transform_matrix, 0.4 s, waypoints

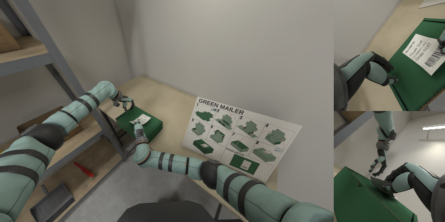R 536 146 106, 81 26 -53, 55 -1 84, 0, tips 13 35 104, 18 44 105, 4 43 105. L 648 207 118, -9 8 -99, -72 69 12, 21, tips 13 -23 105, 18 -55 105, 4 -56 105. Base. Head -3 39. Camera 134 -2 612, 71 -4 -71, -5 -100 1
right matrix: -0.214 0.546 0.810 0.536 0.965 -0.009 0.261 0.146 0.150 0.838 -0.525 0.106; gripper: 0.000; thumb: 0.013 0.035 0.104; index: 0.018 0.044 0.105; middle: 0.004 0.043 0.105
left matrix: -0.691 -0.718 -0.087 0.648 -0.723 0.686 0.079 0.207 0.003 0.118 -0.993 0.118; gripper: 0.021; thumb: 0.013 -0.023 0.105; index: 0.018 -0.055 0.105; middle: 0.004 -0.056 0.105
base: 0.000 0.000 0.000
head: -0.049 0.679

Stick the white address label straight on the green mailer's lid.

right matrix: -0.215 0.545 0.811 0.536 0.956 -0.052 0.288 0.144 0.199 0.837 -0.510 0.104; thumb: 0.013 0.042 0.102; index: 0.017 0.039 0.103; middle: 0.004 0.039 0.102
left matrix: -0.683 -0.726 -0.084 0.637 -0.731 0.678 0.077 0.177 0.001 0.114 -0.994 0.118; gripper: 0.020; index: 0.018 -0.056 0.105
head: -0.043 0.678
